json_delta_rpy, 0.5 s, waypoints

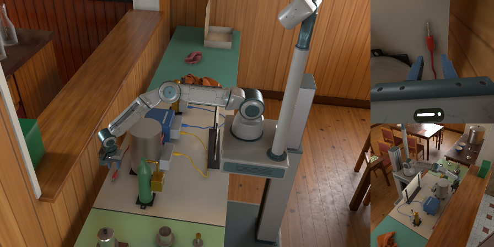R 694 167 804, 1 -19 -98, 100 0 1, 36. Base. Camera 176 1399 2045, 11 -80 -60, -99 -15 3

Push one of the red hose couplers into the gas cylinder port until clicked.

{"arm": {"position": {"x": 1.1, "y": 1.9, "z": -44.9}, "rotation": {"roll": 0.1, "pitch": -0.1, "yaw": 0.0}}, "base": {"forward": -0.1, "left": 0.0, "turn_left": 0.0}}
